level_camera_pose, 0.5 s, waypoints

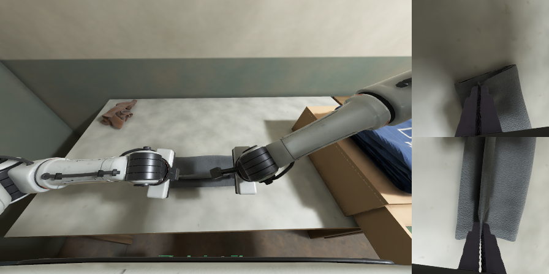R 106 491 242, -1 93 37, -2 -37 93, 4. L -124 490 232, 0 93 37, 9 -37 93, 4. Base. Head 0 49. Camera 1331, 0 75 66, 100 0 0
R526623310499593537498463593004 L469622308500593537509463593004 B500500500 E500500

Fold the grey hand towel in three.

R527623310499593536498464593022 L469622308499593536509464593022
